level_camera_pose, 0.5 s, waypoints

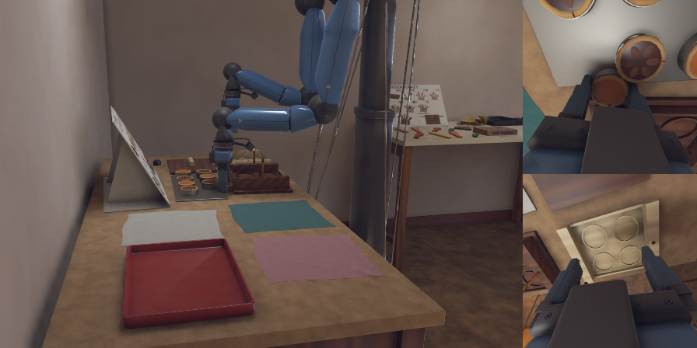R -113 305 2008, 0 100 0, -14 0 99, 94. L -120 437 1601, 0 100 -1, 4 1 100, 55. Base. Camera 460, 0 24 97, 100 -1 0
R472576752500600500486500599094 L470609650500600499504501600055 B500500500

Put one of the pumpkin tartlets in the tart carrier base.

L470604650500600499504501600052
